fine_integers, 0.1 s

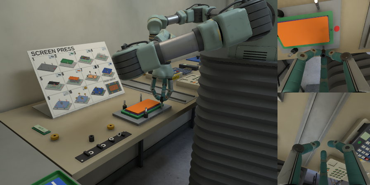R 542 -213 920, 0 1 -100, -24 -97 -1, 25, tips 0 -20 147, 18 10 147, -18 10 146. L 353 100 873, 0 0 -100, 20 -98 0, 13, tips 0 14 147, 13 -7 147, -13 -7 147. Base. Camera -4 975 1229, 45 -83 -34, -88 -48 0
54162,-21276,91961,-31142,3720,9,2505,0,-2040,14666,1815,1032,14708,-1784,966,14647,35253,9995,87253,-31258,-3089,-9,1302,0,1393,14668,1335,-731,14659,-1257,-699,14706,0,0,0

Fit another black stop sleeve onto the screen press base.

54175,-21291,91945,-31156,3723,7,2520,0,-1966,14659,1787,975,14710,-1788,954,14648,35220,10007,84838,-31264,-3104,4,0,0,902,14457,761,-411,14368,-621,-356,14393,11,2,-4
